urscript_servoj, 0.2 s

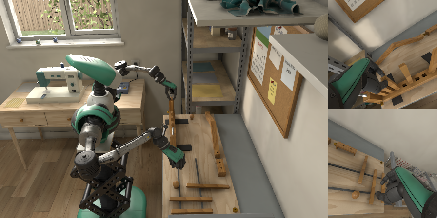R joints 77 88 -64 124 63 -76 57, 459 -369 205, 0 -1 -100, 94 -34 0, 12, tips 15 28 125, 15 66 125, 7 43 74, -10 40 66, -21 39 59. L joints 91 86 -73 131 73 -69 51, 445 267 236, 4 -12 -99, -100 -2 -4, 1, tips 15 -35 124, 16 -58 125, 7 -45 65, -10 -42 58, -22 -41 52. Torso joints 277. Base. Camera 428 -1417 1185, -2 85 -52, 100 0 -3
servoj([1.3447, 1.5429, -1.1170, 2.1602, 1.0996, -1.3214, 0.9978]) # right
rq_move(223) # right
set_thumb([0.015, 0.028, 0.125]) # right
set_index([0.015, 0.066, 0.125]) # right
set_middle([0.007, 0.043, 0.074]) # right
set_ring([-0.010, 0.040, 0.066]) # right
set_little([-0.021, 0.039, 0.059]) # right
servoj([1.5877, 1.4994, -1.2685, 2.2782, 1.2812, -1.2039, 0.8947]) # left
rq_move(251) # left
set_thumb([0.015, -0.035, 0.124]) # left
set_index([0.016, -0.058, 0.125]) # left
set_middle([0.007, -0.045, 0.065]) # left
set_ring([-0.010, -0.042, 0.058]) # left
set_little([-0.022, -0.041, 0.052]) # left
set_torso([0.277])
set_base([0.000, 0.000, 0.0000])

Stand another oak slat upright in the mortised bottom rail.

set_thumb([0.015, 0.028, 0.124]) # right
set_index([0.015, 0.065, 0.125]) # right
set_middle([0.007, 0.044, 0.074]) # right
servoj([1.5764, 1.5029, -1.2757, 2.2828, 1.2672, -1.1906, 0.9002]) # left
rq_move(254) # left
set_thumb([0.016, -0.041, 0.122]) # left
set_index([0.017, -0.053, 0.124]) # left
set_middle([0.007, -0.044, 0.065]) # left
set_ring([-0.010, -0.043, 0.058]) # left
set_little([-0.021, -0.041, 0.053]) # left
set_base([0.000, 0.000, 0.0001])
